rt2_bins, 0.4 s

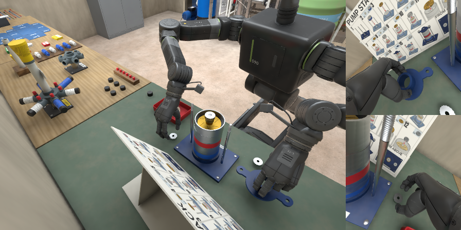R 585 0 39, -4 17 -99, 97 23 0, 44, tips 15 17 124, 23 76 125, 6 76 125, -10 40 66, -22 39 60. L 489 335 76, 0 0 -100, -97 -23 0, 42, tips 15 -17 125, 24 -74 126, 6 -73 125, -10 -40 59, -21 -40 54. Camera 818 417 583, -36 -63 -69, -84 54 -5

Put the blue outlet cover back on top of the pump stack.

0 127 128 128 128 128 128 138 128 128 128 128 128 128 128 128 128 128 128 128 128 128 128 129 123 200 128 128 128 183 128 128 128 128 128 128 128 128 128 128 127 127 128 127 125
